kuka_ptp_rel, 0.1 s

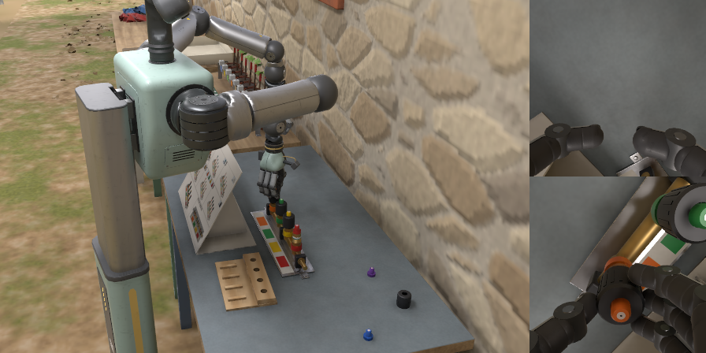R joints 92 -6 -111 90 -70 1 -24, 423 92 115, 0 -2 -100, -86 -50 1, 31, tips 0 -23 145, 23 17 145, 0 25 147, -23 17 146. L joints 112 47 -128 93 -67 13 -96, 559 346 199, 1 0 -100, 63 -77 1, 20, tips 0 20 129, 23 -102 129, 0 -18 130, -23 -102 129. Torso joints 856. Base. Camera -346 -1374 1006, 40 80 -45, 89 -45 0

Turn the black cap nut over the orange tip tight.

R: PTP_REL {A1 0.40, A2 -0.12, A3 -0.37, A4 0.11, A5 0.38, A6 0.41, A7 11.76}
R: GRIP(15.6)
L: PTP_REL {A1 0.10, A2 0.03, A3 0.02, A4 0.05, A5 -0.09, A6 0.04, A7 0.00}
L: GRIP(20.2)
SET_torso({t1 -0.8})
